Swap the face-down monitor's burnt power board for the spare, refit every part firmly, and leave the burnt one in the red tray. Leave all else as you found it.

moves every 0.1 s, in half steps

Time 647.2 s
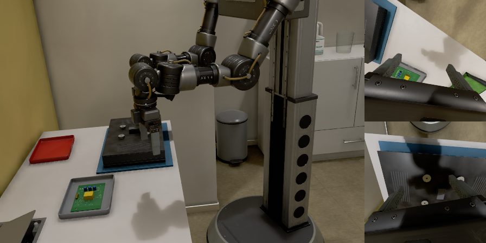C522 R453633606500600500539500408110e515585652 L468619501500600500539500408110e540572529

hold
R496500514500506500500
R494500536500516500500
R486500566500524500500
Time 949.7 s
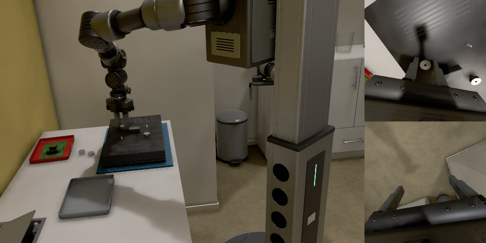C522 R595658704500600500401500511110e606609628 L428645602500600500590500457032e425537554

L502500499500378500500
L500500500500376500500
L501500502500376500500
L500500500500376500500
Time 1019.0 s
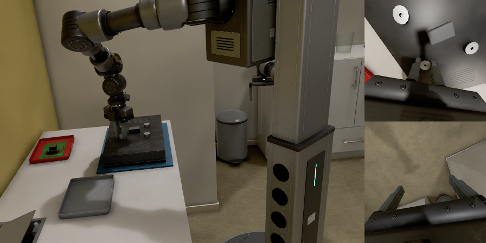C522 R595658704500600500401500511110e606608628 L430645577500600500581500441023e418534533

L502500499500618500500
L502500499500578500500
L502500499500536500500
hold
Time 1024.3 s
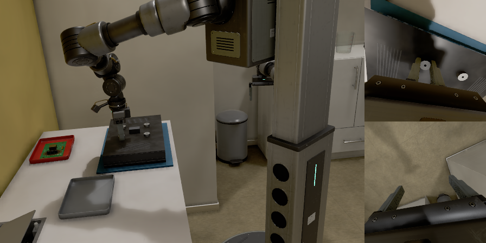C522 R595658704500600500401500511110e606608628 L430645577500600500488500599023e419545526

L502500499500628500500e496478514
L502500499500626500500
L502500499500626500500
L502500499500626500500
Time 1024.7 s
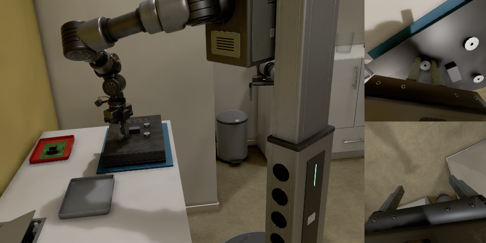C522 R595658704500600500401500511110e606608628 L430645577500600500566500575023e418541528

L502500499500626500500
L502500499500626500500e498478517
L502500499500624500500
L502500499500624500500
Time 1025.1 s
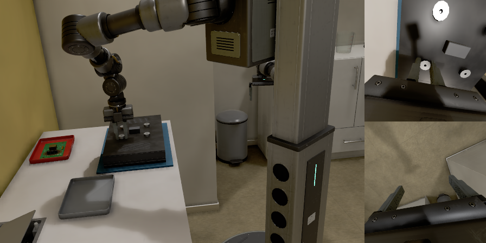C522 R595658704500600500401500511110e606608628 L430645577500600500600500501023e418537531

L502500499500626500500
L502500499500626500500e500490507
L502500499500626500500
L502500499500618500500e500500500
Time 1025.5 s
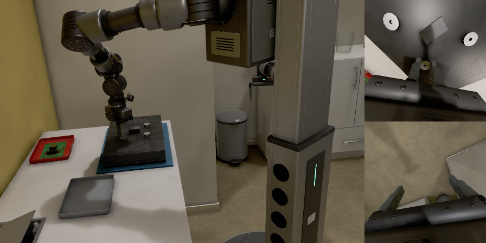C522 R595658704500600500401500511110e606608628 L430645577500600500568500426023e418535533

L502500499500580500500
hold
hold
hold
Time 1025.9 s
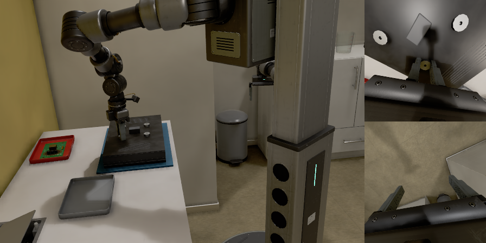C522 R595658704500600500401500511110e606608628 L430645577500600500547500412023e418535533

L500500500500478500509
L500500500500452500500
L500500500500420500500
L500500500500398500500
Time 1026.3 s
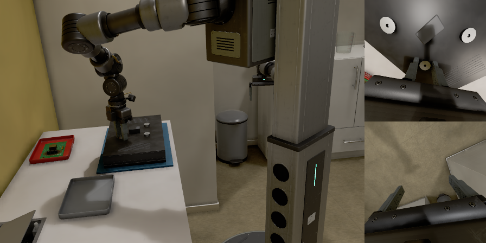C522 R595658704500600500401500511110e606608628 L431645577500600500576500435032e418536532

L499500498500386500500
L499500498500384500500
L499500498500384500500
L500500500500384500500
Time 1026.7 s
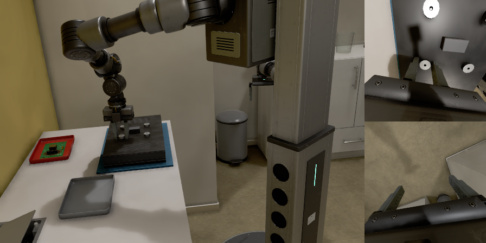C522 R595658704500600500401500511110e606608628 L431646577500600500600500506032e418540529

L500500500500384500500
L501500502500384500500
L500500500500386500500
L500500500500386500500e503514494
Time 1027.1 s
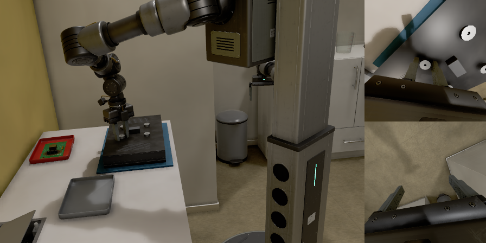C522 R595658704500600500401500511110e606608628 L430646577500600500567500574032e419545526

L500500500500384500500
L500500500500384500500
L500500500500384500500
L500500500500386500500
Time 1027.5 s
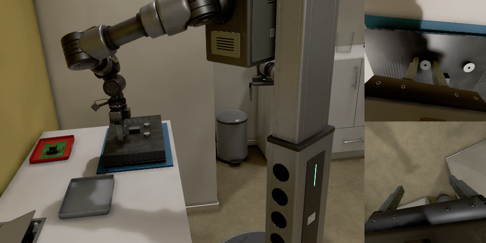C522 R595658704500600500401500511110e606608628 L430645577500600500496500600032e419548524

L500500500500386500500
L502500499499384498500e504514495
L500500500500384500500
L500500500498384501500
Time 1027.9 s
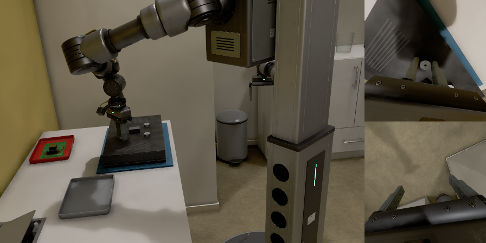C522 R595658704500600500401500511110e606608628 L430646577500600500428500569032e420551523

L500500500500386500500
L502500499500384500500
L500500500500384500500e500500500
L500500500500384500500
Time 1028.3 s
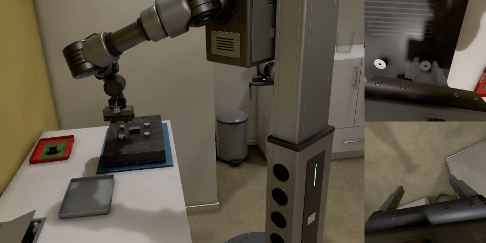C522 R595658704500600500401500511110e606608628 L430646577500600500400500499032e421554522

L498498501500384500500e500500500
L502500499500384500500e500500500
L500500500500384500500e498494504
L500500500500392500500
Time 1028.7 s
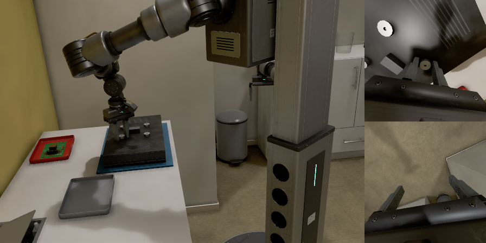C522 R595658704500600500401500511110e606608628 L430646577500600500429500429032e421553522

L500500500500426500500
hold
hold
hold
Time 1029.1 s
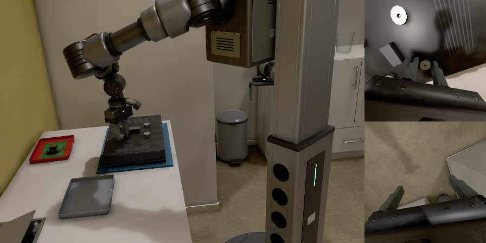C522 R595658704500600500401500511110e606608628 L430646577500600500447500415032e421554522

L502500499500522500482
L500500500500548500500
L500500500500580500500
L500500500500600500500e494482506
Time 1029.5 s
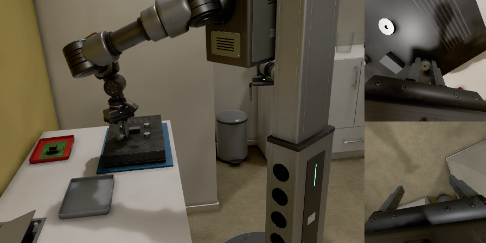C522 R595658704500600500401500511110e606608628 L431646577500600500420500440024e421553522

L500500500500614500500
L500500500499616498500
L501500502499616498500
L501500502499616498500e494480510
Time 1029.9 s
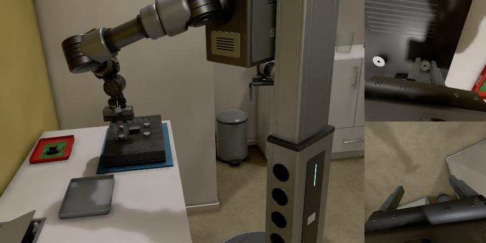C522 R595658704500600500401500511110e606608628 L430646577500600500401500512024e420550524

L501500502500616500500
L501500502500616500500
L503500501500618500500
L503500501499618498500
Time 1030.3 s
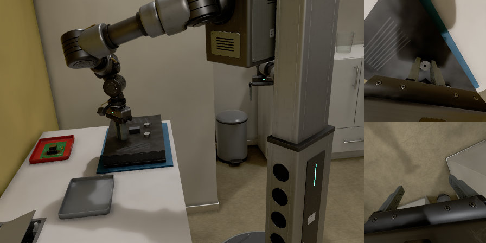C522 R595658704500600500401500511110e606608628 L430646577500600500438500578024e419547525

L503500501499616498500e495478512
L503500501500614500500
L503498501500616500500
L503498501500616500500
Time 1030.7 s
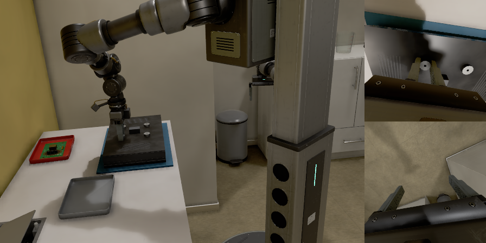C522 R595658704500600500401500511110e606608628 L430646577500600500510500599024e418543527

L503498501500618500500
L503498498500616500500e497478515
L503498498500616500500
L503498498500612500500
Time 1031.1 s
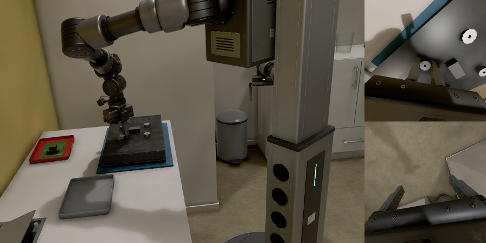C522 R595658704500600500401500511110e606608628 L430646577500600501577500564024e418539530

L502498499500592500500
L502498499498572501500
L502498499498558501500
L502498499500554500500
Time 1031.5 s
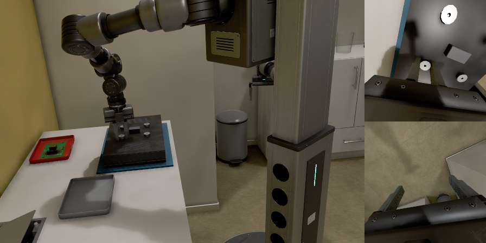C522 R595658704500600500401500511110e606608628 L430646577500600500598500521024e418537531

L501498497500554500500e500486512
L501498497500554500500
L501498497500554500500
L501498497500552500500
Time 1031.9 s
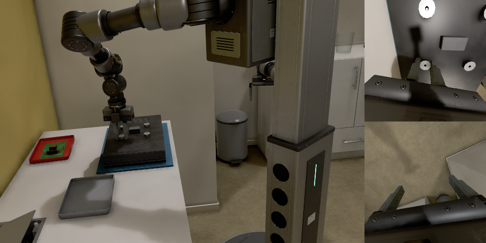C522 R595658704500600500401500511110e606608628 L430646577500600500599500486024e418535533

L500498500500542500500
L500498500500528500500e500500500
L501498502500520500500e501508497
L502498499500516500500
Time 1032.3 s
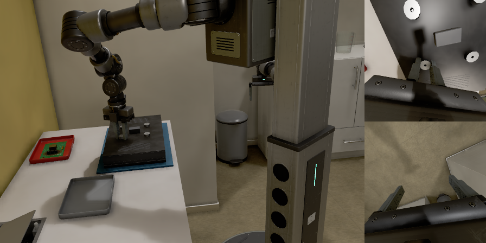C522 R595658704500600500401500511110e606608628 L430646577500600500594500466022e418535533

L502498499500516500500
L502498499500520500500
L500498500500532500500
L500498500500544500500
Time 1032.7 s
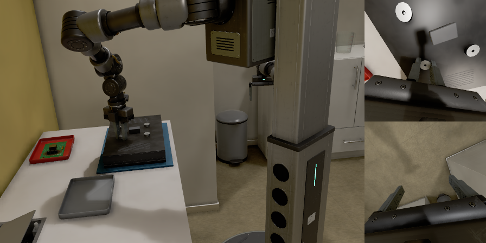C522 R595658704500600500401500511110e606608628 L430646577500600500588500452022e418534533

L502498499500540500500
L500500500500498500500
hold
hold
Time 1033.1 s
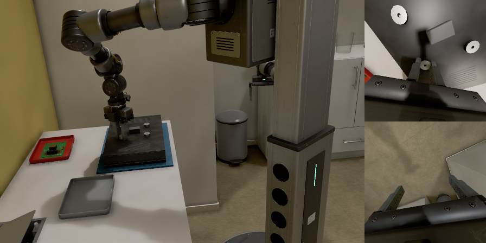C522 R595658704500600500401500511110e606608628 L430646577500600500585500448022e418534534

hold
hold
L500500500500498500516
hold
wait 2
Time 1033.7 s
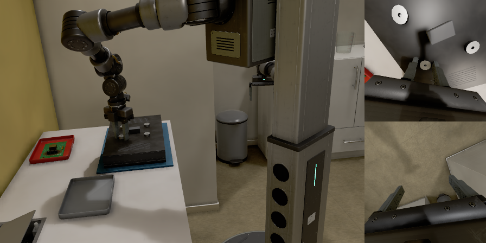C522 R595658704500600500401500511110e606608628 L430646577500600500586500449038e418534534

hold
L500484500
L500464500
L500438500
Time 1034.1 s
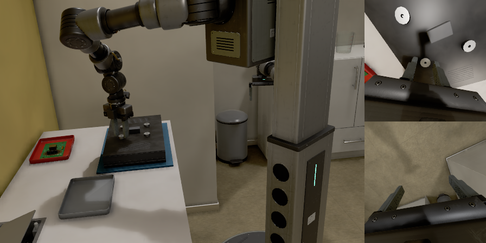C522 R595658704500600500401500511110e606608628 L430641577500600500586500449038e417532533

L502420499
L502412499
L500416500
L500430500
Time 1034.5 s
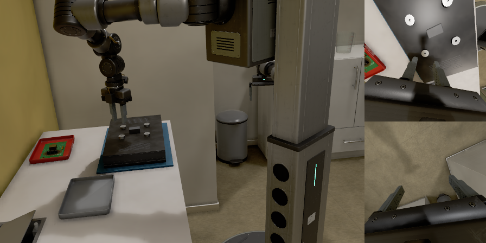C522 R595658704500600500401500511110e606608628 L430625577500600500586500449038e415522529

L500446500
L500466500e499470498
L500484500e500484500
Le499492503
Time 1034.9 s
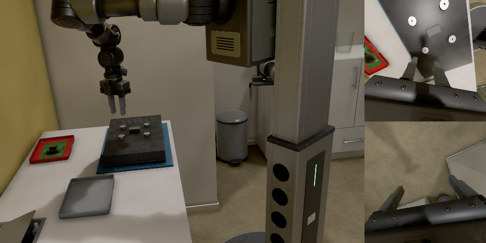C522 R595658704500600500401500511110e606608628 L430619577500600500586500449038e415517528

Re500502500
hold
hold
hold
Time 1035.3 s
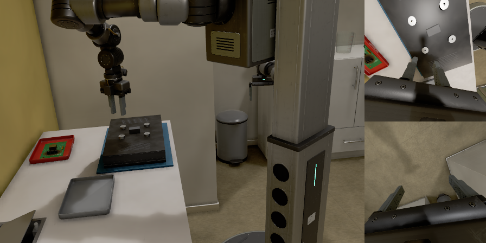C522 R595658704500600500401500511110e606608628 L430619577500600500586500449038e415517528

hold
hold
hold
hold
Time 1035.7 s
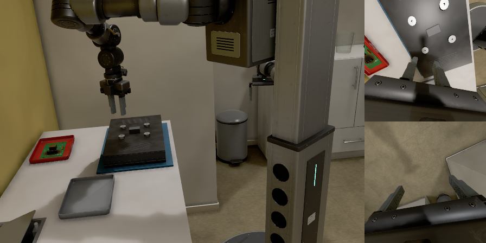C522 R595658704500600500401500511110e606608628 L430619577500600500586500449038e415517528

hold
hold
hold
hold
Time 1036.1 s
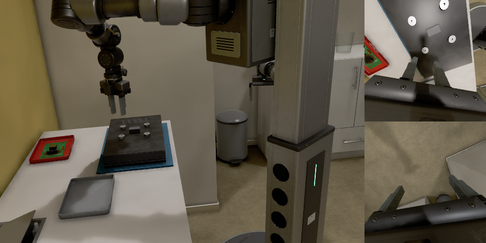C522 R595658704500600500401500511110e606608628 L430619577500600500586500449038e415517528

done
